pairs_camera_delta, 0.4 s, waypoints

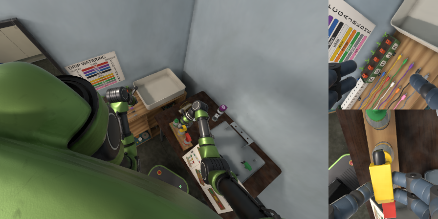R 149 128 905, 0 52 86, 91 -35 21, 17, tips 0 -17 144, 12 16 146, -12 17 146. L -236 -92 793, -32 -29 90, 72 55 43, 66, tips 0 42 145, 12 -41 147, -12 -41 146. Base. Camera 1069, 0 -52 -86

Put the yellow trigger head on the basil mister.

R: position x=-6 y=-3 z=+25 rotation rx=+0.4 ry=+0.2 rz=+0.0 grip=-15 thumb thumb_x=+0 thumb_y=+24 thumb_z=-11 index index_x=+0 index_y=-21 index_z=-9 middle middle_x=+0 middle_y=-21 middle_z=-9 | L: position x=+0 y=+0 z=+0 rotation rx=-0.3 ry=+0.1 rz=+0.0 grip=+1 thumb thumb_x=+0 thumb_y=+1 thumb_z=+0 index index_x=+0 index_y=+0 index_z=+0 middle middle_x=+0 middle_y=+0 middle_z=+0 | base forward=+0 left=+0 turn_left=+0.0
